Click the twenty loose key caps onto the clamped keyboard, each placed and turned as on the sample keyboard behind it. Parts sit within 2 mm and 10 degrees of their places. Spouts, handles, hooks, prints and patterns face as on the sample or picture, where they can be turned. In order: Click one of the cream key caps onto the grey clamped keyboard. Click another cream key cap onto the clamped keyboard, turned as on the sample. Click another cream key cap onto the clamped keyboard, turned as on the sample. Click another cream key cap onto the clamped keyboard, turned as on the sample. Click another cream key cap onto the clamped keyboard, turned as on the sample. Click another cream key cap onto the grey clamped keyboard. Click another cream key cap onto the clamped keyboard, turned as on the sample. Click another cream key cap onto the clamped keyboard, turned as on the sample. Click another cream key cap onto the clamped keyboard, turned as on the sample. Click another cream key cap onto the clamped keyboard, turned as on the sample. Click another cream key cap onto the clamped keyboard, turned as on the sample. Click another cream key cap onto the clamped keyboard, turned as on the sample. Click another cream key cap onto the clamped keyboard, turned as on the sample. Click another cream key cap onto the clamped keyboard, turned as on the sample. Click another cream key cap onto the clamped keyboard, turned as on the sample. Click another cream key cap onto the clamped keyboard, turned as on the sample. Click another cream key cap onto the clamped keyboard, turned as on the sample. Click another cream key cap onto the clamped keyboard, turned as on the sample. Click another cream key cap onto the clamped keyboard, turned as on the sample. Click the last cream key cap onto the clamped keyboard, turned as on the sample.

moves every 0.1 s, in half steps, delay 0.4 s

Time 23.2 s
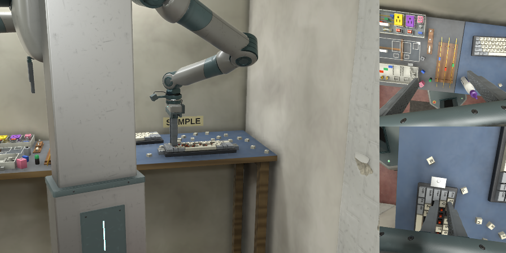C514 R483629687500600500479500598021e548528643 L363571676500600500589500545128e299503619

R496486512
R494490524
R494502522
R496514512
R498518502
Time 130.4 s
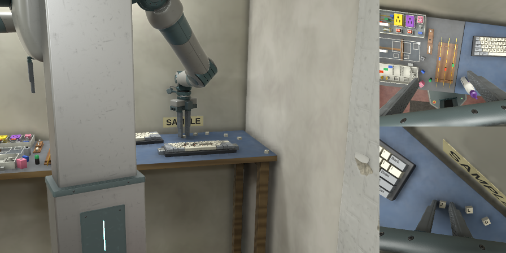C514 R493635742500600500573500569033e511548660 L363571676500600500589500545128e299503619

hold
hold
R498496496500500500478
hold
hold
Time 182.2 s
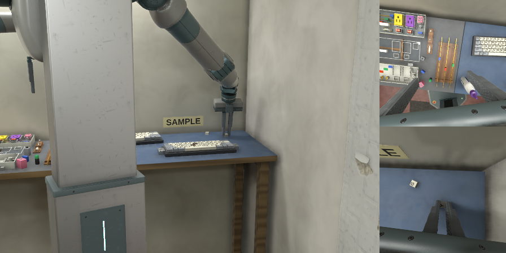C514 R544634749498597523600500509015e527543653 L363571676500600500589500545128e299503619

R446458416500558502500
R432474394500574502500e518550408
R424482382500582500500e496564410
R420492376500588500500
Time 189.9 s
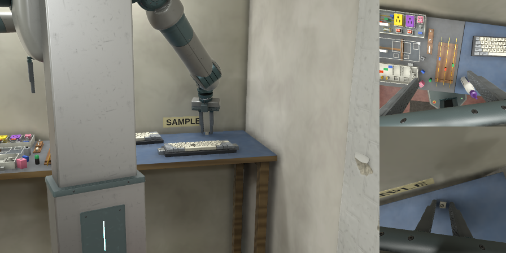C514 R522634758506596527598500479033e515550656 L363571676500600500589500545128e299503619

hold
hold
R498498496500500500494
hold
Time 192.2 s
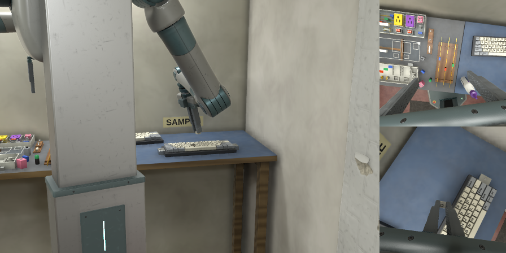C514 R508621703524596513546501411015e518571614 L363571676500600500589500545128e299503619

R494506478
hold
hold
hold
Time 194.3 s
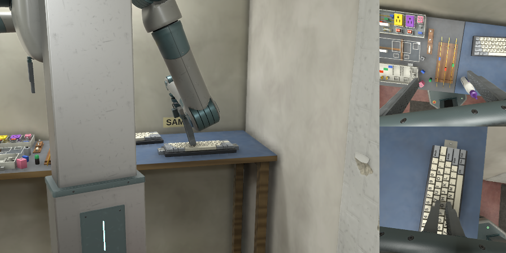C514 R504628686527596505520500402015e510577602 L363571676500600500589500545128e299503619

R498500502
hold
hold
R498494502
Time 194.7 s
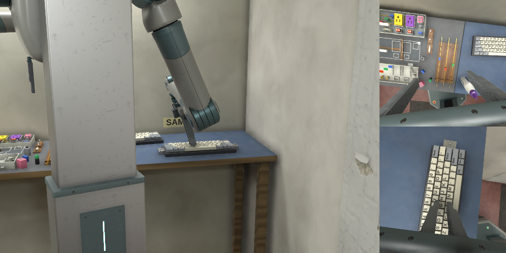C514 R504628686527596505520500402020e511577602 L363571675500600500589500545128e300503619

R498488500
R498488498500500510500
R500494490496500520500
R502498484494500528500
R504498482494500530500
R504498484494500530500
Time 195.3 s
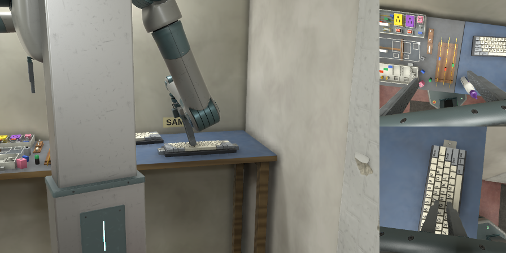C514 R504628686527596506520500402021e511577602 L363571676500600500589500545128e300503619

R502500484494500530500
R500506488
R500514492498500510500
R500518496
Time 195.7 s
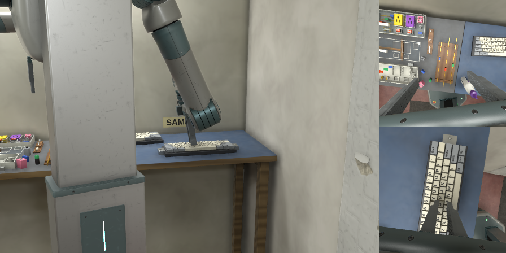C514 R504627684514599503520500402021e512577601 L363571676500600500589500545128e299503619

R500518496
hold
R500514496500500500500
hold
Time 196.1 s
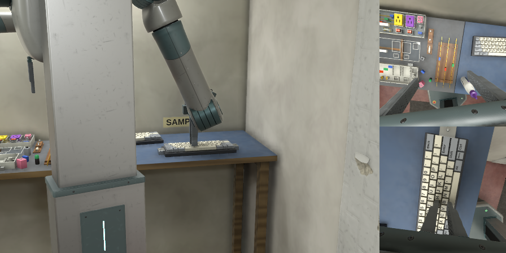C514 R504629683500600500520500402021e513577599 L363571676500600500589500545128e299503619

hold
R500492496
R500474496500500500540e510496504
R500474494500500500540
R502476492500500500540e516490500
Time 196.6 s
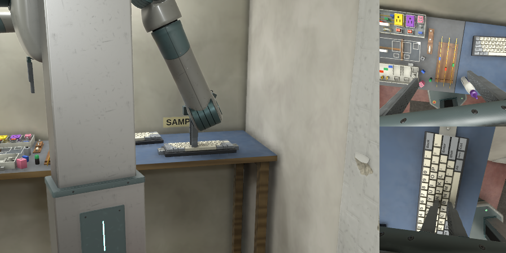C514 R504629683500600500521500402021e513577599 L363571675500600500589500545128e300503619

R506446486500500500540e554470504
R508404482502500500540e598444514
R508394482500500500527e608434520
R506418484e588442520
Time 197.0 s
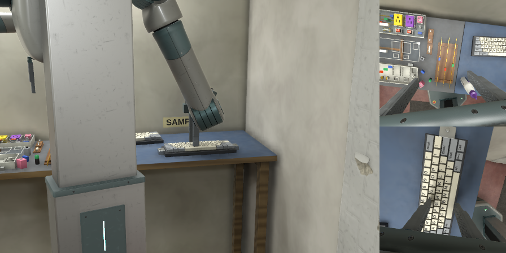C514 R505626682500600500520500402076e514576599 L363571676500600500589500545128e300503619

R502452488e552462516
hold
hold
hold
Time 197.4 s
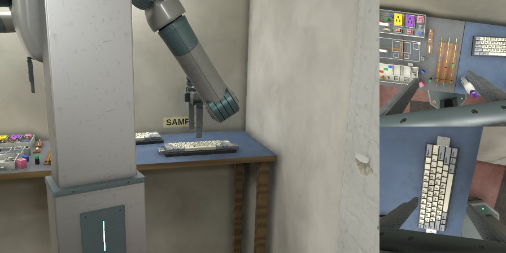C514 R506613680500600501520500402128e526569600 L363571675500600500589500545128e299503619

hold
hold
hold
hold
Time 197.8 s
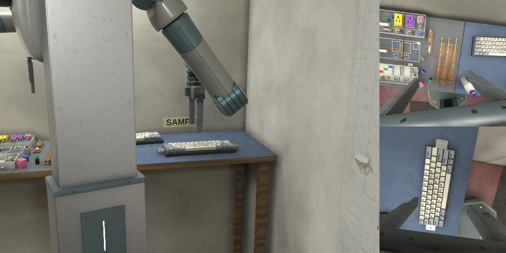C514 R506609679500600500520500402128e533565602 L363571676500600500589500545128e299503619

hold
hold
hold
hold
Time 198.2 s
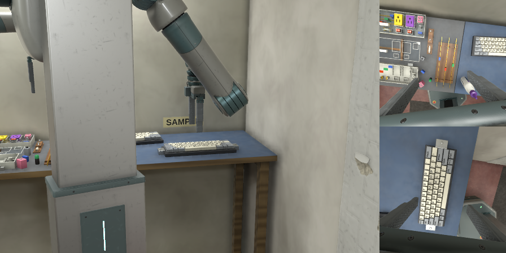C514 R506609679500600500520500402128e533565602 L363571676500600500589500545128e299503619

hold
hold
hold
hold
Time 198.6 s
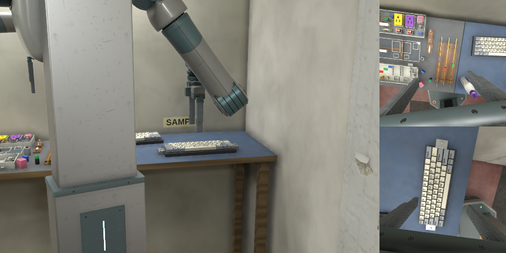C514 R506609679500600500520500402128e533565602 L363571676500600500589500545128e299503619

done
